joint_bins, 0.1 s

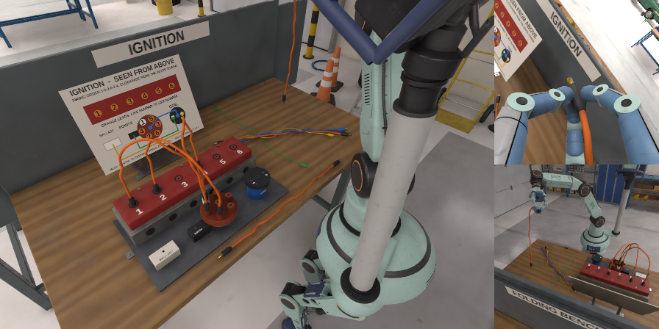R joints 53 21 55 68 81 10, 539 -309 1423, 83 35 -43, 42 -90 7, 11, tips 0 -13 145, 11 8 147, -14 5 148. Torso joints 275. Base. Camera -45 595 1621, 43 -58 -69, -80 -60 1

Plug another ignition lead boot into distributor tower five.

135 115 148 131 134 107 0 128 128 128 128 128 128 128 128 128 128 128 128 128
